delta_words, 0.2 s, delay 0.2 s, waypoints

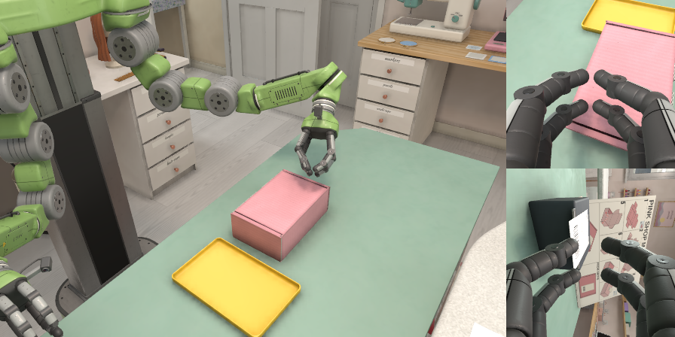R -376 609 404, 77 17 -61, 13 -99 -11, 22, tips 18 -19 146, 18 19 147, -18 19 146, -18 -19 146. L 132 573 825, -22 62 -75, -95 5 32, 4, tips 18 10 146, 18 -10 146, -18 -10 146, -18 10 147. Base. Camera 1517, -2 57 82, 100 3 0

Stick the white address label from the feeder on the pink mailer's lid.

R right 15 down 26 near 17 tipaway 0 close 1t500501500i500500500m500500500r500500500 L right 1t500500500i500500500m500500500r500500500 B501501500
